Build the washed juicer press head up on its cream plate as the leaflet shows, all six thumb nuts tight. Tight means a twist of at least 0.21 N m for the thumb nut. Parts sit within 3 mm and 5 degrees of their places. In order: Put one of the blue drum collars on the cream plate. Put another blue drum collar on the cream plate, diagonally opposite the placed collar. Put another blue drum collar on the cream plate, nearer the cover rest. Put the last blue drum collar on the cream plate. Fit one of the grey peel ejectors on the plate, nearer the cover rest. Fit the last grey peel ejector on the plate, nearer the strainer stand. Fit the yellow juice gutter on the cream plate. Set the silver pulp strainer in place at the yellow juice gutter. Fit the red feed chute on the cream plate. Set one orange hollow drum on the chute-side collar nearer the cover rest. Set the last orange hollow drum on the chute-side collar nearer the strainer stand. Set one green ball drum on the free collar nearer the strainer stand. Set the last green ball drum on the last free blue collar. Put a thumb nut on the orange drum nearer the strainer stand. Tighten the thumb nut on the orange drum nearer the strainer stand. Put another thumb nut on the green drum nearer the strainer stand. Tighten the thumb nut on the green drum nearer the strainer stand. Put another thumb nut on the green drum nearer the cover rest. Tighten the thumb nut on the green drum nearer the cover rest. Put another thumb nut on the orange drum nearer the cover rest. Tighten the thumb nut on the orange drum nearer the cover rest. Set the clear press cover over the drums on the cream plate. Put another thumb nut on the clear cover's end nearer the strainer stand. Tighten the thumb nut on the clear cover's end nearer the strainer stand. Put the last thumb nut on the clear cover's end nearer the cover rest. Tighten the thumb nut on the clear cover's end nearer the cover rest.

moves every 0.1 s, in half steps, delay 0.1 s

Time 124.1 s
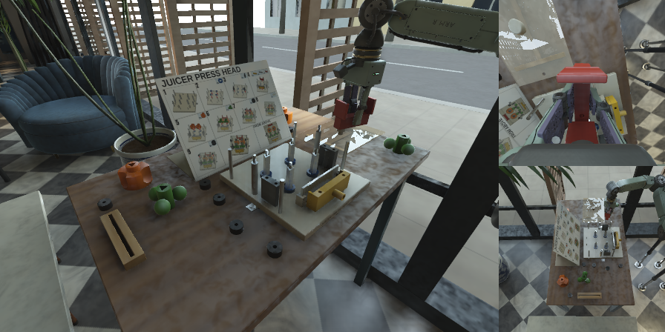C533 R571566408500600500539500408023e648522365

R394488509501484502500
R390494509503484501500
R393504507503484501500
R393512507501484502500
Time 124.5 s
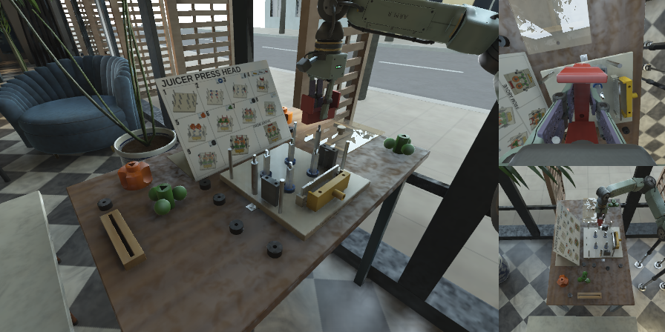C533 R548563410501600499549499413023e628519375

R399522509501484502500
R409528509501486502500
R419536506501488502500
R433544507503490501500
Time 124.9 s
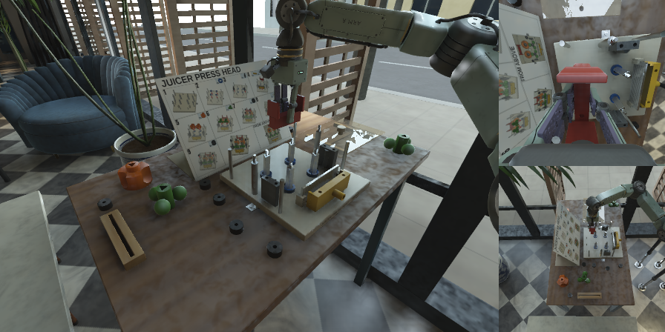C533 R525567412501600499559499419023e609521382

R450550505503492501500
R462552504501494502500
R477548502
R486544502500498500500
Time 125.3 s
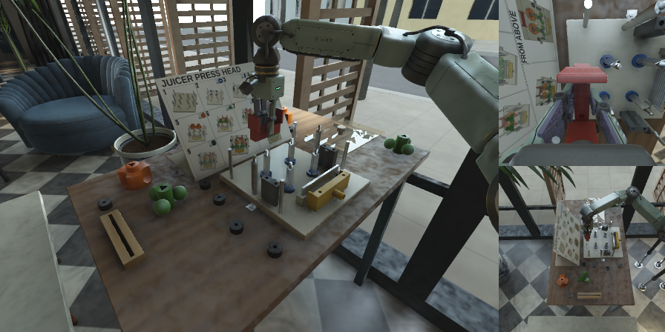C533 R513577413500600500564500423023e598526385

R494538501
R498534501
R500524500
R500518500
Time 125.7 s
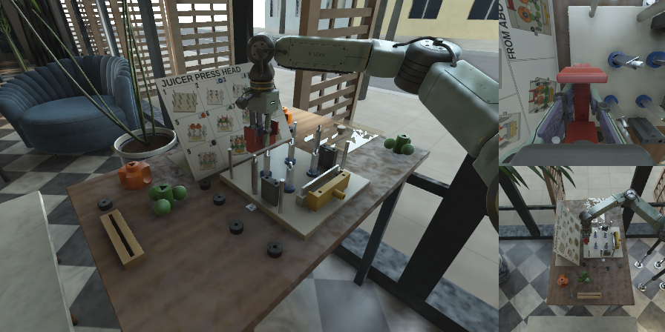C533 R511586413501600500565499424023e597531387

R500512500
R500506500
R500502500
hold
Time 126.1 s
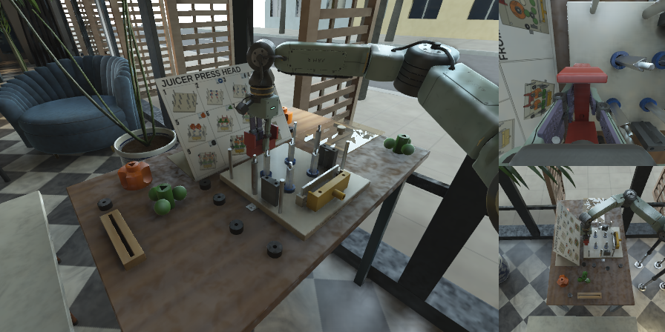C533 R511589413500600500565499424023e597532387

R500500500
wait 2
R502504499
R502506499501498502500
R502508499
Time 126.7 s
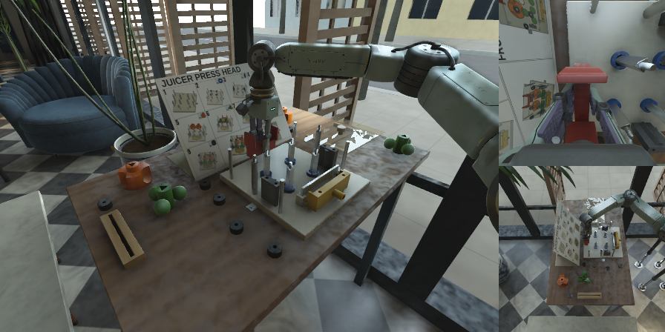C533 R511589413500600500565500424023e597532387

R500510500
R500514500
R500518500
R500522500
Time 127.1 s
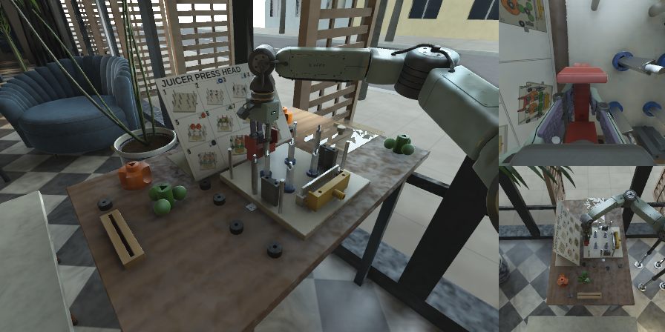C533 R511592413500600500566500424023e598534387

R500522500
R500518500
R500510500
hold
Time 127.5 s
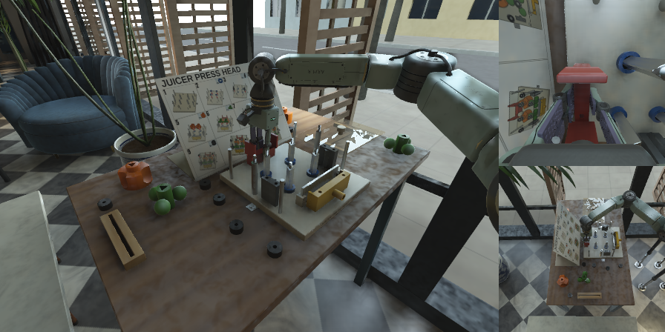C533 R511596413500600500565500424023e598536387

hold
R500504500500500500517
hold
hold
hold
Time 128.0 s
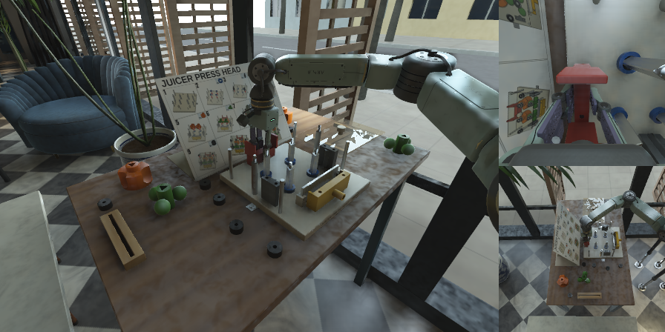C533 R511597413500600500566500424029e598536388

hold
hold
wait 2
R500486500
R500468500
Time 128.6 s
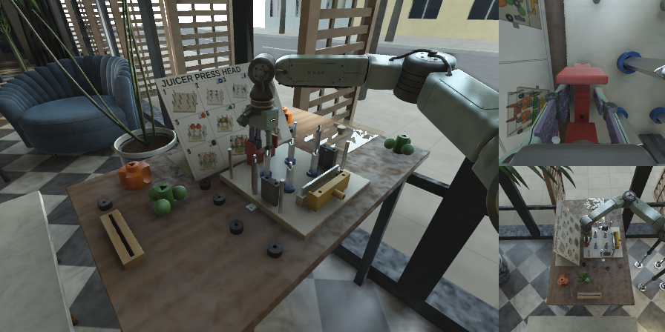C533 R511597413500600500566500424040e598536388

R500442500
R503426501500500500518
R503424503
R512436508
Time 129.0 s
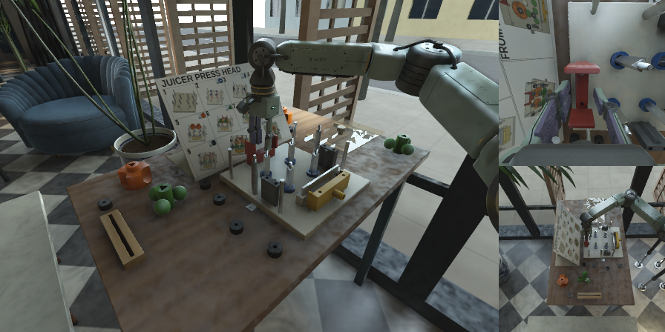C533 R511586413500600501566501425041e598531386

R534448522
R558456540
R574462552
R585468560
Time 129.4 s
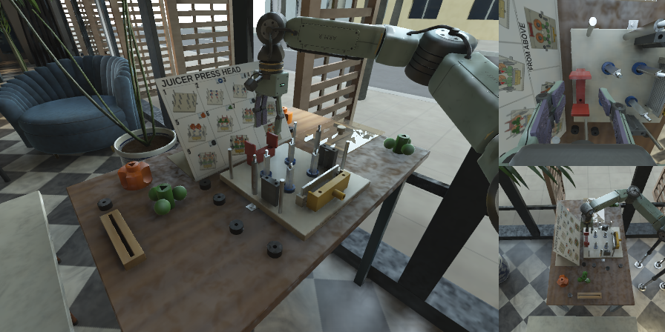C533 R518573418500600501566501425058e602525385

R589474560
R589476560
R589480560
R589484560
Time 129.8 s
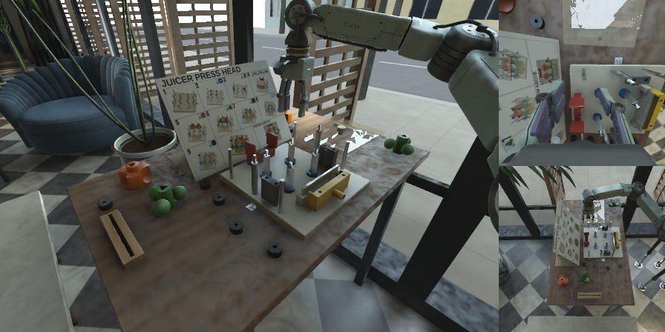C533 R538567431499600500566501424058e612524382

R593488563
R589492560
R577504553
R564512543
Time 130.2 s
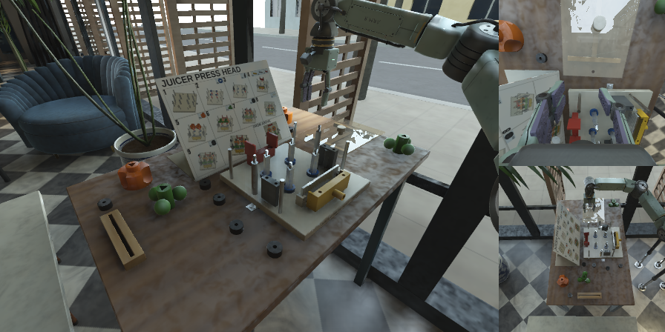C533 R557564444499600500566501425058e619524381

R538520525
R516524510
R503516503
hold
